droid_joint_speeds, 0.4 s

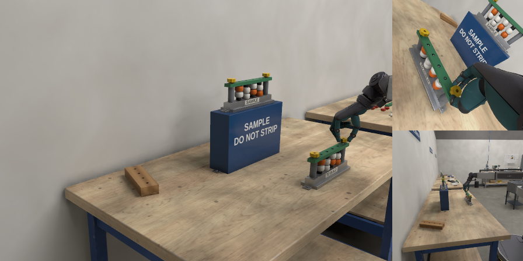R joints 33 88 214 36 -79 -78, 704 -292 121, -1 0 -100, 75 66 -1, 22, tips 15 30 121, 24 66 123, 5 67 123, -8 30 74, -17 31 66. Torso joints 697. Base. Camera -78 921 526, 79 -55 -27, -58 -82 0

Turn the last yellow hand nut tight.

[-0.18, -0.01, -0.166, -0.79, 0.97, 2.00, 0.94, 0.004, 0.015, -0.010, -0.001, -0.009, -0.002, 0.001, -0.010, -0.006, 0.001, -0.003, -0.009, -0.001, -0.003, -0.012, 0.000, 0.000, 0.000, 0.000]
